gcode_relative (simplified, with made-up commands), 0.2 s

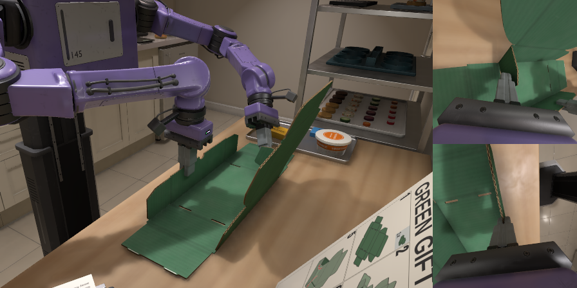R 486 -78 65, -5 2 -100, -100 0 5, 3. L 596 120 57, 42 -51 -75, -29 -86 42, 0. Base. Camera 868 -621 443, -45 79 -43, 86 51 4

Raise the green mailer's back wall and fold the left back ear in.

T1 G91 G1 X0.0 Y0.0 Z0.0 A0.0 B0.0 C0.0 S0.0
T2 G91 G1 X5.9 Y-27.0 Z-4.8 A-2.8 B4.3 C17.2 S0.4
